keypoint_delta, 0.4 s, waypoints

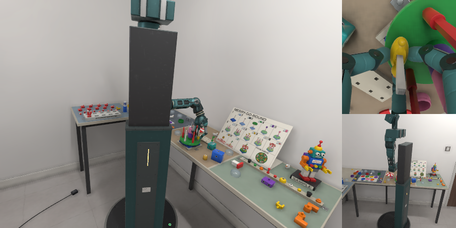R 242 515 1096, -2 100 2, -80 -3 59, 20, tips 0 -20 151, 17 10 152, -14 8 150. Base. Camera 1391, 3 32 95, 100 -9 0

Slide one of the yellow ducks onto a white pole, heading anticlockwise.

R499500499488499507513500491t501510496i491489494m502495498 B500500500
